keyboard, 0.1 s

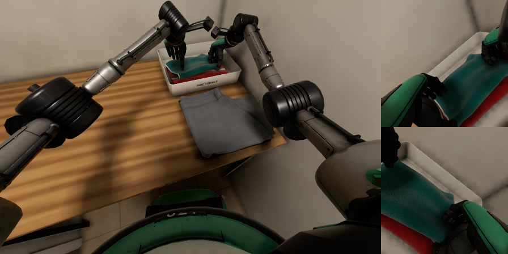R 128 384 604, -5 100 -7, -37 5 93, 52, tips 15 14 124, 21 81 125, 4 81 125, -13 79 122, -28 81 109. L -34 330 534, 5 100 8, 18 7 -98, 57, tips 15 -11 125, 21 -83 125, 4 -83 126, -13 -83 122, -28 -86 110. Base. Head -7 49. Camera 433, 2 86 52, 100 -2 0

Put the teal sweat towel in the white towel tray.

R> s1 x7 thumb 0 6 0 index 0 -3 0 middle 0 -1 0 ring 0 -4 0 little 0 -4 0
